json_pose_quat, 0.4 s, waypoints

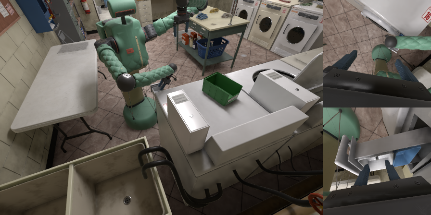R 489 33 852, -18 -55 -82, 95 -31 0, 45. L 518 244 1288, 0 0 -100, 0 -100 0, 110. Camera 1363 -597 1713, -56 40 -73, 62 78 -5
{"right": {"position": [0.489, 0.033, 0.852], "rotation": [0.177, 0.772, 0.559, -0.247], "gripper": 0.045}, "left": {"position": [0.518, 0.244, 1.288], "rotation": [0.000, 1.000, 0.001, -0.001], "gripper": 0.110}}

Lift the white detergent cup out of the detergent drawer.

{"right": {"position": [0.489, 0.033, 0.834], "rotation": [0.175, 0.773, 0.559, -0.244], "gripper": 0.072}, "left": {"rotation": [0.000, 1.000, 0.001, 0.000]}}
